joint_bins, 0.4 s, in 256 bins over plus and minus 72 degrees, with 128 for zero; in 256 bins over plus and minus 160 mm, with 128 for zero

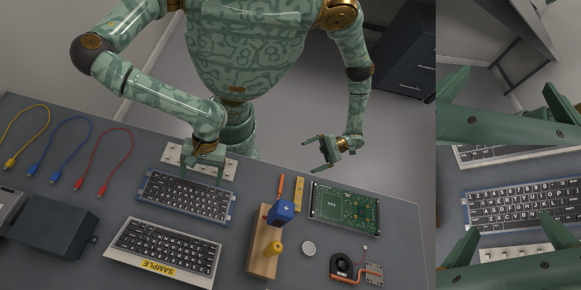R joints 98 26 -106 105 -141 88 66, 507 -90 965, 38 -3 -93, -10 -100 0, 90. L joints -8 42 -20 56 -55 94 -138, 281 331 747, 46 -88 -9, -74 -44 51, 110. Torso joints 356. Base. Camera 786 -64 1658, -49 2 -87, -8 99 7

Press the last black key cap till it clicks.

137 140 129 148 129 133 127 209 128 128 128 128 128 128 128 255 128 128 128 128
